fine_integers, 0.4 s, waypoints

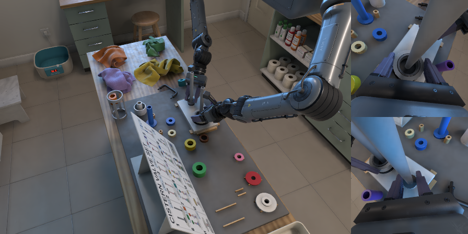R 372 -52 840, 49 54 -68, 74 -67 1, 34. L 370 54 841, 28 -68 -68, -92 -39 1, 73. Base. Camera 741 789 1697, -22 -65 -73, -94 35 -2
37178,-5164,84008,-23943,-10734,-10399,3423,36970,5369,84070,21109,-13889,9197,7342,0,0,0

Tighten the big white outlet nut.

37298,-5233,84050,-28353,-1689,-12389,2607,36939,5588,84073,14097,-19466,6116,6369,0,-6,2
